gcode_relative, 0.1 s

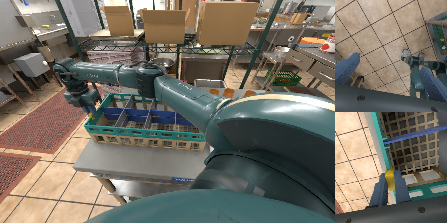R 620 -114 126, 0 0 -100, -77 -64 0, 13. L 375 433 257, 0 0 -100, 0 -100 0, 110. Base. Head -45 42. Camera 89 -59 516, 53 -52 -67, -70 -71 0

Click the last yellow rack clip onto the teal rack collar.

T1 G91 G1 X0.2 Y-0.2 Z-2.4 A0.0 B0.0 C0.0 S0.0
